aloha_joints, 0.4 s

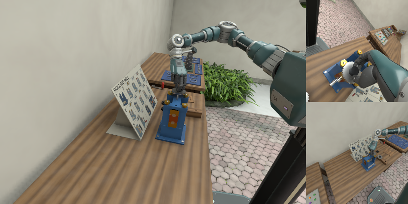R joints 117 56 -123 97 -39 71 96, 472 -186 1010, 0 0 -100, -31 95 0, 20, tips 11 29 123, 24 65 125, 6 63 124, -10 43 56, -22 42 51. Torso joints 683. Base. Camera 534 618 1362, 7 -87 -49, -99 -12 8
[2.049, 0.985, -2.155, 1.687, -0.677, 1.239, 1.673, 0.21, 0.011, 0.029, 0.123, 0.024, 0.065, 0.125, 0.006, 0.063, 0.124, -0.010, 0.043, 0.056, -0.022, 0.042, 0.051, 0.683, 0.000, 0.000, 0.000]

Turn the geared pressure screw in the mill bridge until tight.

[2.044, 0.985, -2.151, 1.686, -0.674, 1.257, 1.650, 0.23, 0.010, 0.027, 0.123, 0.025, 0.066, 0.124, 0.005, 0.065, 0.124, -0.011, 0.042, 0.056, -0.022, 0.042, 0.051, 0.683, 0.000, 0.000, 0.000]
